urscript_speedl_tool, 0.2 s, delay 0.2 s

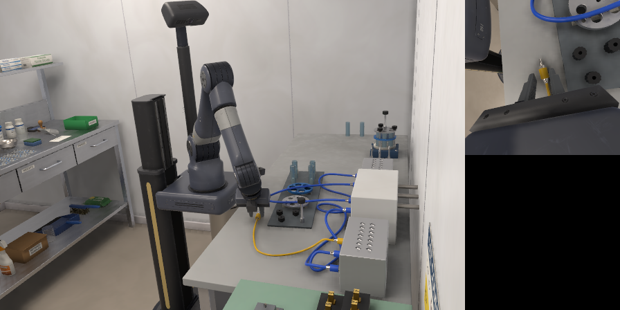R 27 663 1343, 10 85 52, 98 0 -19, 28. Base. Camera 692, -3 31 95, 100 9 0

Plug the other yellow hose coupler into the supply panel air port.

speedl(in_tool([0.001, 0.002, 0.005, 0.00, 0.00, 0.00]), a=5)
rq_move(190)
set_base([0.000, 0.000, 0.00])
